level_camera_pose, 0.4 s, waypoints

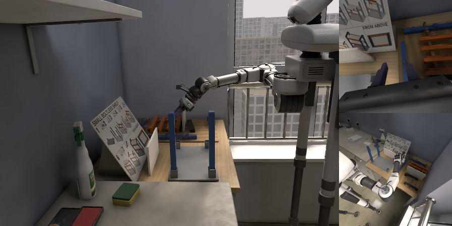R -1 434 1393, -70 71 -4, -4 1 100, 42. Base. Camera 579, -1 28 96, 100 5 0
R500609598430571496496501600042 B500500500

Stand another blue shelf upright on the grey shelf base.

R499625604430571506508500600042
